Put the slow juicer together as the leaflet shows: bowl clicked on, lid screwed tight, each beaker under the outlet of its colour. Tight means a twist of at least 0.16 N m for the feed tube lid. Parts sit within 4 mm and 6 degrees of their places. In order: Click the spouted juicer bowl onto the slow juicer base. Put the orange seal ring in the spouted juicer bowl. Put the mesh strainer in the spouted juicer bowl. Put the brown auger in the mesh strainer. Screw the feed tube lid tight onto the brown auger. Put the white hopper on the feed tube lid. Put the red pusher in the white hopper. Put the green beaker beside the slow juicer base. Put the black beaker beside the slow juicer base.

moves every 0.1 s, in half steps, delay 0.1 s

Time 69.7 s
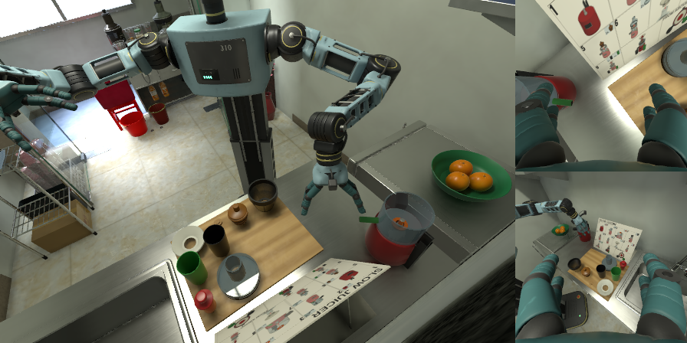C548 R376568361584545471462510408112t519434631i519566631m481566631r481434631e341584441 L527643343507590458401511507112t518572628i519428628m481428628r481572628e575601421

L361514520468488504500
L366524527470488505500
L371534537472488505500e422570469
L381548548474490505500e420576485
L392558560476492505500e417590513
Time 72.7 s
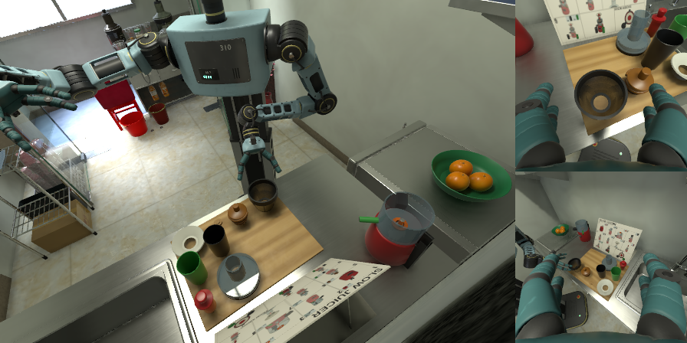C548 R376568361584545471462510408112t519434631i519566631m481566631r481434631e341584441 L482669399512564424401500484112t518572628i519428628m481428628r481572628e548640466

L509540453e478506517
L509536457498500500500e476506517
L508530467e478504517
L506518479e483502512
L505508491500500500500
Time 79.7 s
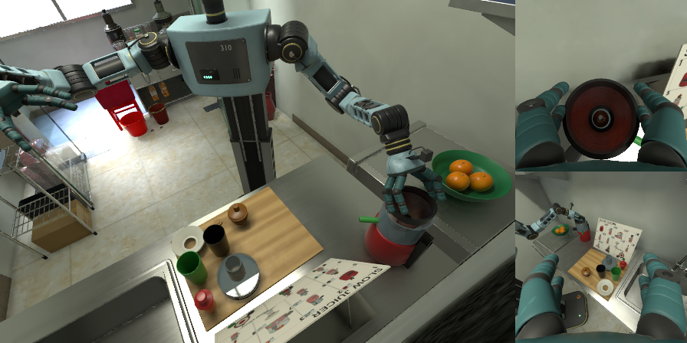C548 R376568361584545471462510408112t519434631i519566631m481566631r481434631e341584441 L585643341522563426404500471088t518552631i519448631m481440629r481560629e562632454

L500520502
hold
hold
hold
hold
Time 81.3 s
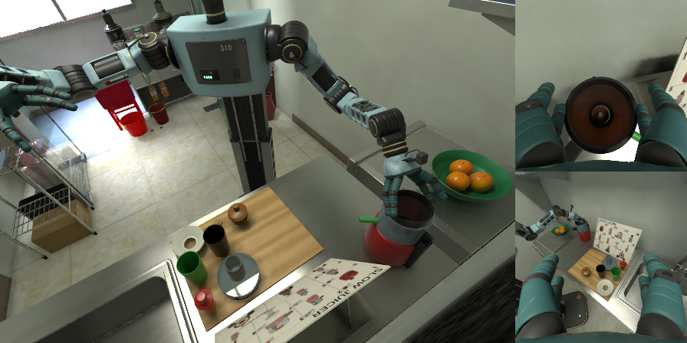C548 R376568361584545471463510408112t519434631i519566631m481566631r481434631e341584441 L585643344523563426404500471112t518571628i519430628m481442634r481557634e562632458

L491470525m500496498r500511496
Lm500482494r500520493
Lm500479493r500520493
hold
Lm500491497
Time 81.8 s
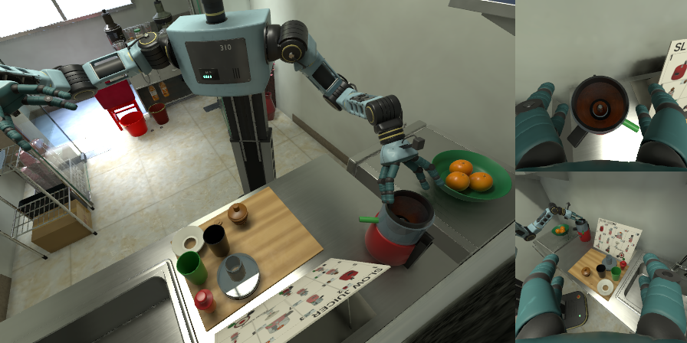C548 R376568361584545471462510408112t519434631i519566631m481566631r481434631e341584441 L583638348523563426404500471112t518571628i519430628m481435631r481567630e562632459

Lr500503499
L501498506m500498499
hold
hold
hold
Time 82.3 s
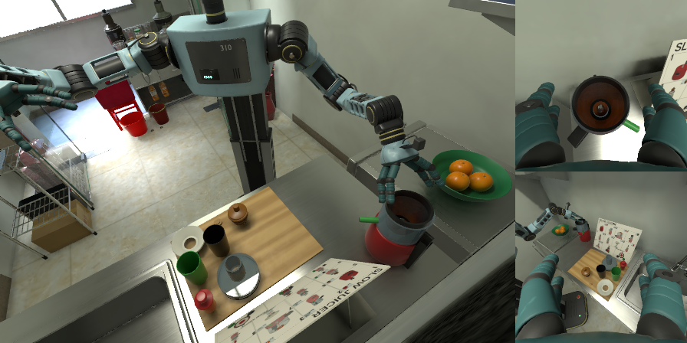C548 R376568361584545471462510408112t519434631i519566631m481566631r481434631e341584441 L583638348522563426404500471112t518571628i519430628m481429628r481571628e562632459

L479498510502500498500t500494503i500505503m500506503r500494503
L454496521508502497500t500488503i500511503m500511503r500488503
L417498532514504496500t500488502m500511502r500488502e499500506
L393502534520506496500t500488501i500511501m500511501r500488501e504498498
L377514530526508495500t500488500i500512500m500512500r500488500e506496479
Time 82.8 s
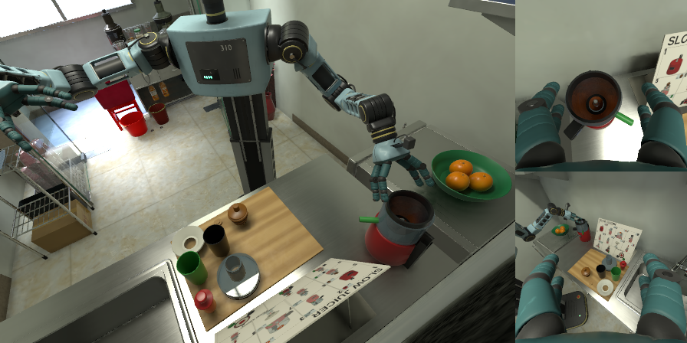C548 R376568361584545471463510408112t519434631i519566631m481566631r481434631e341584441 L574638351523567429404503472104t518559631i519439631m481439631r481560631e561633460

L373526520532510496500t500488500i500511500m500512500r500488500e507496459
L373534514534512496500t500489500i500511500m500512500r500488500e505496439
L373538512536514496500t500489500i500511500m500512500r500488500
L373536514538516498500t500489500i500511500m500512500r500488500
L371532517542518497500t500489500i500511500m500512500r500488500
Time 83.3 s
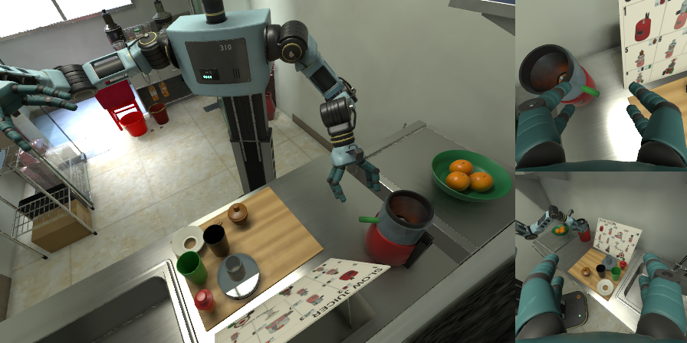C548 R376568361584545471462510408112t519434631i519566631m481566631r481434631e341584441 L546645355521580444402513482071t519542631i519455631m481456631r481544631e561633448

L369528519542518499500t500488500i500511500m500512500r500488500
L370526521542520499500t500490500i500511500m500512500r500488500
L368524523542520501500t500495500i500511500m500505500r500495500e437504406
L368522525543522503500t500497500i500505500m500505500r500495500e466474397
L368520527543522503500m500501500r500499500e485446389
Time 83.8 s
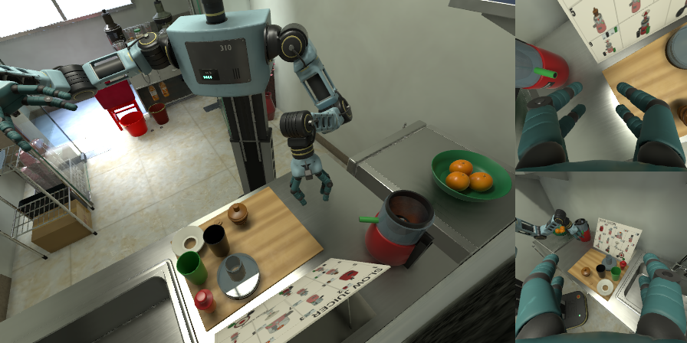C548 R376568361584545471462510408112t519434631i519566631m481566631r481434631e341584441 L520651359517593467401517498044t519528631i519468632m481470631r481530631e552635432

L374520528543520503500t500495499i500505499m500507499r500492499e482438391
L379522532543518505500t500499500i500502500m500501500r500499500e459448404
L377522534541518507500i500502500m500502500r500499500e439466422
L373522534537518510500e426474434
L373522536533516510500e421474441
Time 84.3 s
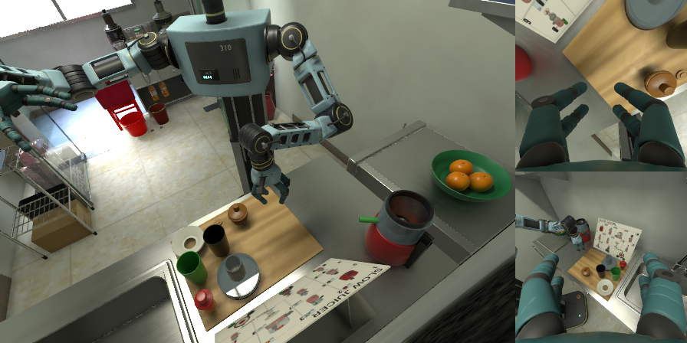C548 R376568361584545471462510408112t519434631i519566631m481566631r481434631e341584441 L489657366512599498403512520037t519526631i519473631m481473631r481526631e541624408

L375528536531514509500e421468446
L381532538527512509500e424466454
L405536533521510508500e438472467
L435536528515506506500e454488483
L466526518
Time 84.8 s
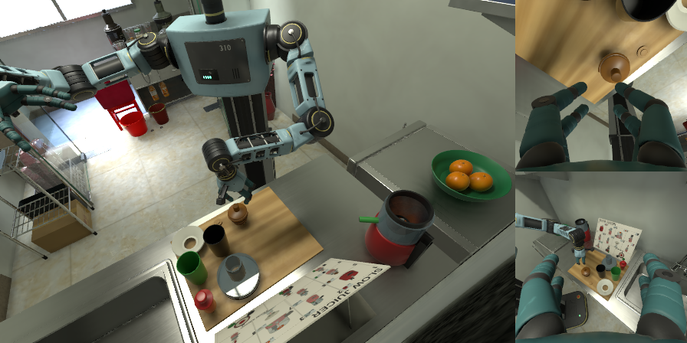C548 R375568361584545471462510408112t519434631i519566631m481566631r481434631e341584441 L465663373509598516405504530037t519526631i519473631m481473631r481526631e528618400

hold
hold
hold
hold
L502500502
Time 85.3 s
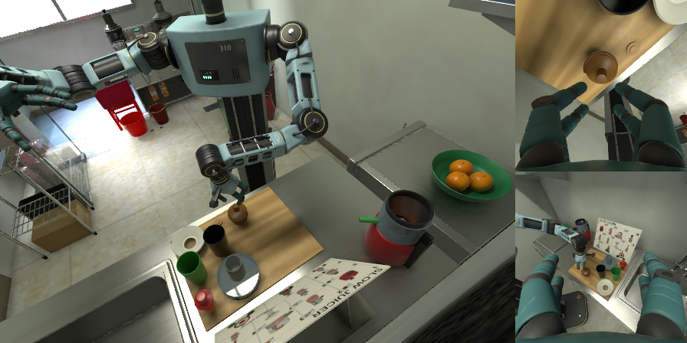C548 R376568361584545471462510408112t519434631i519566631m481566631r481434631e341584441 L460666375507598520405501531037t519526631i519473631m481473631r481526631e525618399

hold
L504500502
L504502500
hold
hold
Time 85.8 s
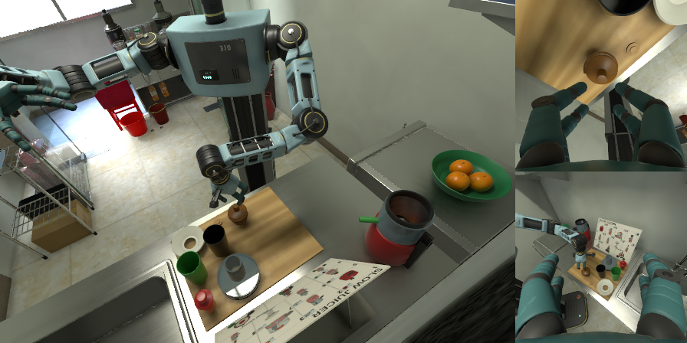C548 R376568361584545471463510408112t519434631i519566631m481566631r481434631e341584441 L460667375507598520405501531037t519526631i519473631m481473631r481526631e525618399

hold
L505516507500502502500
L506534513
L508548517
L506550517
L506546515
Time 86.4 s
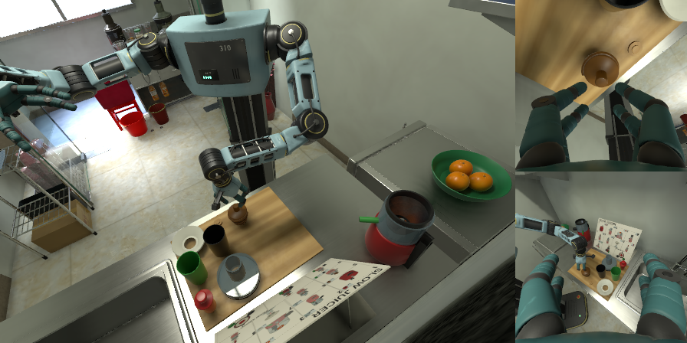C548 R375568361584545471462510408112t519434631i519566631m481566631r481434631e341584441 L461673377507598520405500532037t519526631i519473631m481473631r481526631e526621401

L506540513
L505526507
hold
hold
hold
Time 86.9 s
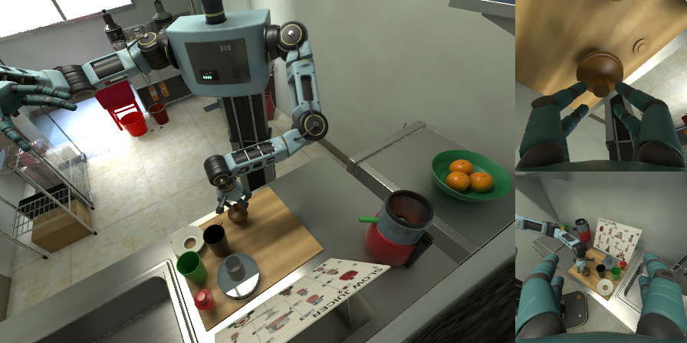C548 R376568361584545471463510408112t519434631i519566631m481566631r481434631e341584441 L461679379507598520405500532037t519526631i519473631m481473631r481526631e526623403

hold
hold
hold
L502496502
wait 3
Lt500493500i500507500m500506500r500494500
Lt500487500i500513500m500512500r500488500
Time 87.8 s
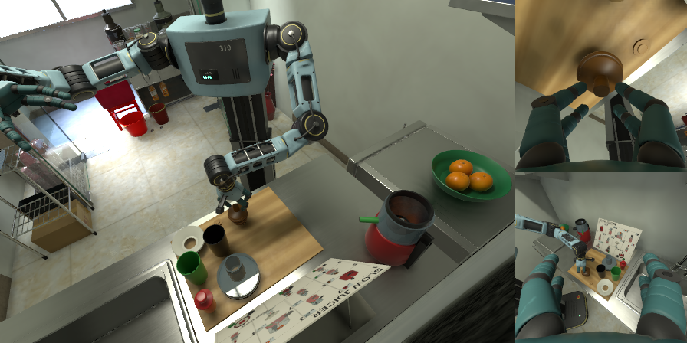C548 R376568361584545471463510408112t519434631i519566631m481566631r481434631e341584441 L461679378507598520405500532035t519525631i519474631m481474631r481526631e526623403

Li500513500m500512500r500488500
Lt500497499i500505499m500504499r500495499
Lt500495497i500508496m500507497r500492497
Lt500491496i500514494m500512495r500488495
L502496502t500489496i500515494m500513495r500487495
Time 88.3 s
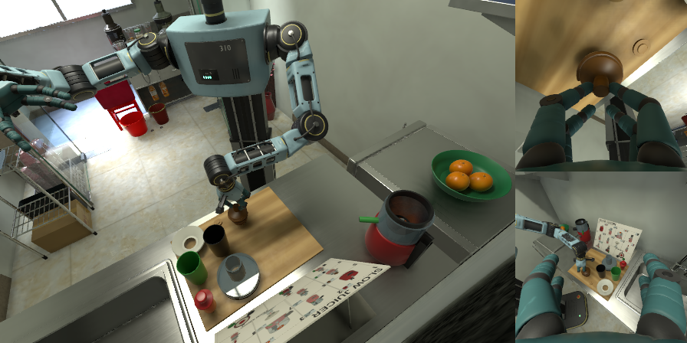C548 R375568361584545471462510408112t519434631i519566631m481566631r481434631e341584441 L461679379507598520405500532017t519517631i519483631m481488629r481512629e526623403

L506474501t500489496i500516494m500511496r500490496
L514448500
L542424493500502500500i500517494
L571414484500502500500e562456481
L596412477e586432476
